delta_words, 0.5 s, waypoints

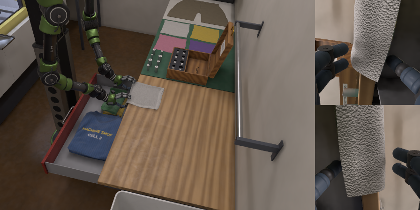R -85 1321 1316, 100 3 -1, 3 -100 0, 68, tips 0 -43 146, 12 42 147, -12 42 147. L -62 1316 1485, 96 4 -28, -3 100 1, 51, tips 0 35 146, 12 -34 147, -12 -34 147. Base. Camera 2128, 6 71 70, 100 -9 0

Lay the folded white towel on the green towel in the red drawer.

R left 7 up 10 away 1 close 17t500509500i500491500m500491500 L left 4 up 11 close 17t500491500i500509500m500509500 B500500500
